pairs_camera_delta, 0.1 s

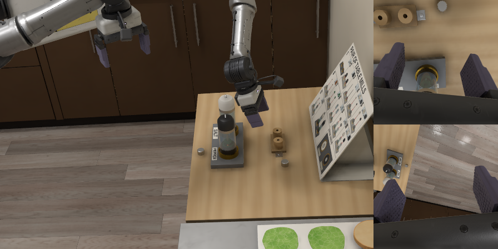R -147 -169 1435, 11 81 57, -89 34 -31, 94. L 233 -29 1930, 42 80 44, -30 58 -76, 78. Base. Camera 2127, -11 -81 -57

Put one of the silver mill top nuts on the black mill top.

R: position x=+0 y=+0 z=+0 | L: position x=+35 y=+42 z=+12 rotation rx=+1.2 ry=-9.8 rz=+1.5 | base forward=+0 left=+0 turn_left=+0.0
